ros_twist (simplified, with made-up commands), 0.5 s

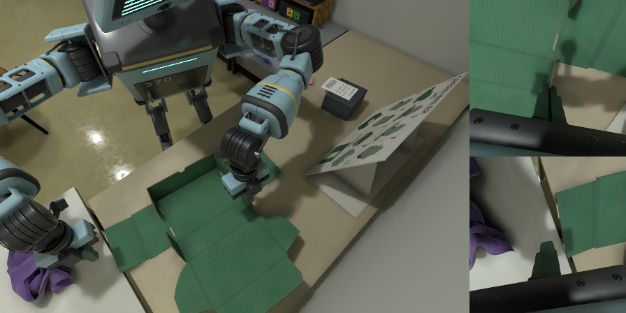R 611 -344 61, 8 8 -99, -22 97 6, 0. L 620 80 75, 15 3 -99, -21 98 0, 2. Base. Camera 885 -44 714, -53 18 -83, 36 93 -3

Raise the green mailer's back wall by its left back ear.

right_twist: {linear: {x: 0.000, y: 0.000, z: 0.000}, angular: {x: 0.00, y: 0.00, z: 0.00}}
right_gripper: {position: 0.000}
left_twist: {linear: {x: -0.090, y: -0.018, z: -0.013}, angular: {x: 0.23, y: -1.08, z: -0.01}}
left_gripper: {position: 0.000}
cmd_vel: {linear: {x: 0.000, y: 0.000}, angular: {z: 0.000}}
